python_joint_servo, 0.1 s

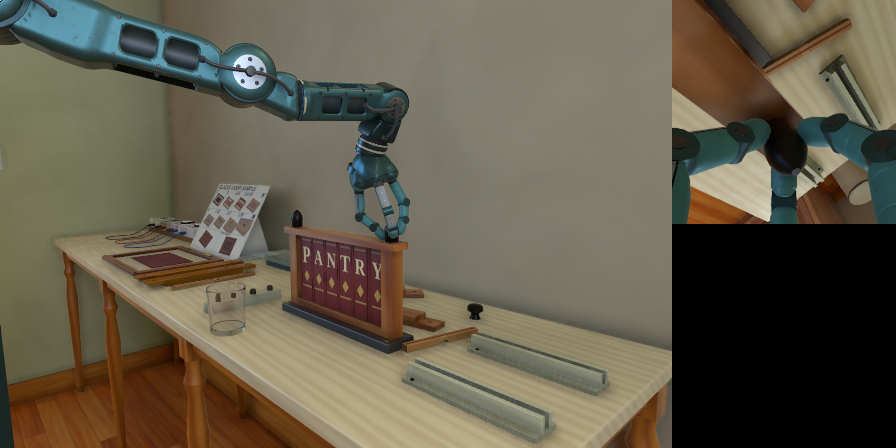R joints -29 70 21 21 -102 52, 610 304 235, 30 -3 -95, 88 -38 29, 22, tips 0 -19 151, 17 10 152, -17 10 151. Torso joints 826. Base. Camera 600 -591 364, -11 99 -13, 99 11 -2
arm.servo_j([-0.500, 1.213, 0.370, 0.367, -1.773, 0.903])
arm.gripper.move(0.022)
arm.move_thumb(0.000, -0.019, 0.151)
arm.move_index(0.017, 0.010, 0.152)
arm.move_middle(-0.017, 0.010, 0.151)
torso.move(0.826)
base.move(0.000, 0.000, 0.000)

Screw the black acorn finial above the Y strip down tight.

arm.servo_j([-0.493, 1.185, 0.438, 0.476, -1.613, 1.423])
arm.gripper.move(0.007)
arm.move_thumb(0.000, -0.009, 0.147)
arm.move_index(0.002, 0.001, 0.143)
arm.move_middle(-0.004, 0.002, 0.144)
